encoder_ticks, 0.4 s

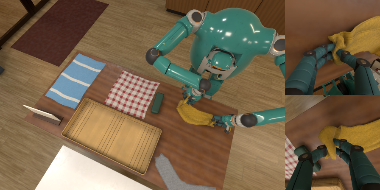R joints 85 44 -76 113 85 -93 17, 368 -101 893, -6 -15 -99, 36 92 -16, 0, tips 0 -12 147, 12 5 147, -12 5 146. L joints 64 58 -69 104 -87 61 -41, 406 118 817, -10 -42 -90, -4 -90 43, 0, tips 0 16 145, 12 -1 146, -12 -1 145. Torso joints 477. Base. Camera 896 -189 1878, -41 -17 -90, -39 92 0
3019,2552,1181,3331,3017,985,2245,0,0,-12,147,12,5,147,-12,5,146,2776,2710,1265,3232,1056,2738,1580,0,0,16,145,12,-1,146,-12,-1,145,477,0,0,2048

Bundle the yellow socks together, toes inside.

3061,2349,1114,3098,3025,906,2156,0,0,20,128,12,-18,134,-12,-18,134,2758,2714,1280,3217,1093,2728,1510,0,0,-11,131,12,20,134,-12,16,135,477,0,0,2048
